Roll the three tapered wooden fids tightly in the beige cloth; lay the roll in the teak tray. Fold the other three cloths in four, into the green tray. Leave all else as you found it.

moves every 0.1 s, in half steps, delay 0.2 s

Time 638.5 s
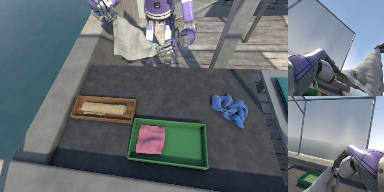C558 R451601425547572448487448416000t516544622i521557625m505555625r487551621e407640510 L504651421405511472484561577000t514462625i522450625m503453625r487453622e570689517

R470560494506498494500 L527446484506496476500
R476564492506496494500 L525444486506496476500
R486564493504496494500 L519442487504494474500
R496566494504498494500 L513438489502492472500
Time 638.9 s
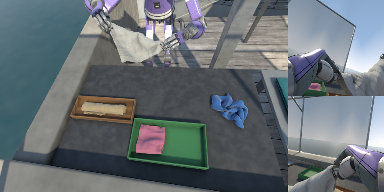C558 R443614424550572451487451414000t516544622i521557625m505555625r487551621e403646517 L510640418409528470492560580000t514461625i522450625m503453625r487453622e582679509

R507566492504498494500 L507436490502492472500
R517566491505496492500 L505436492502494474500
R527562492505496492500 L502438494502494474500
R532558494504498494500 L502440494500494474500
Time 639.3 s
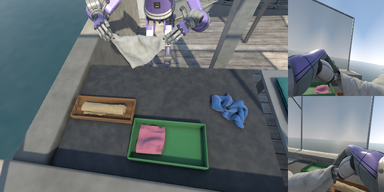C558 R442628423554571455487454412000t516544622i521557625m505555625r487551621e403654521 L513628415418546466500559581000t514461625i522450625m503453625r487453622e584669499

R538556495502498494500 L502440496500494476500
R541552493502498494500 L500446496500494478500
R536542495502498494500 L500454498499494482500
R528530496502498496500 L500468500499496486500
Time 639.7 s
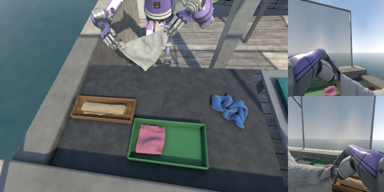C558 R449640421559569458487457411000t516544622i521557625m505555625r487551621e406661522 L514616414429560463507558581000t514461625i522450625m503453625r487453622e584656490

R516516499 L500482500
R506506500
hold
hold
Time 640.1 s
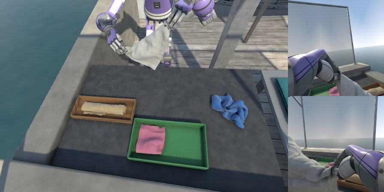C558 R455647421561568460486459410000t516544622i521557625m505555625r487551621e410665522 L515609413437567461511557581000t514461625i522450625m503453625r487453622e583648486

hold
hold
hold
hold
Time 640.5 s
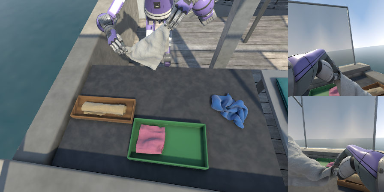C558 R455647421561568460487459410000t516544622i521557625m505555625r487551621e410665522 L514609413437567461511557581000t514461625i522450625m503453625r487453622e582648486

hold
hold
hold
hold
